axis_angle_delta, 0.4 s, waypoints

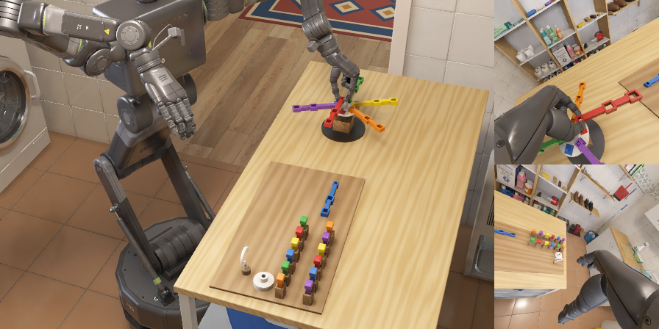R 432 -256 378, 0 0 -100, 100 0 0, 96, tips 15 -12 123, 21 106 124, 4 106 125, -13 107 122, -28 104 102. L 435 359 155, 9 -19 -98, -91 -42 0, 4, tips 15 -33 124, 16 -59 125, 7 -45 63, -10 -42 56, -22 -42 51. Base. Camera 1574 -1040 1352, -58 51 -63, 68 73 -3

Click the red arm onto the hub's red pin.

right position: 0.0 0.0 0.0
left position: -0.8 1.1 -1.4; rotation: 0.33 0.92 -0.20 0.3; gripper: 0.0; thumb: 0.2 -1.7 -0.6; index: 0.2 1.6 -0.6; middle: 0.0 0.0 0.0; ring: 0.0 0.0 0.0; little: 0.0 0.0 0.1
base: 0.0 0.0 0.0
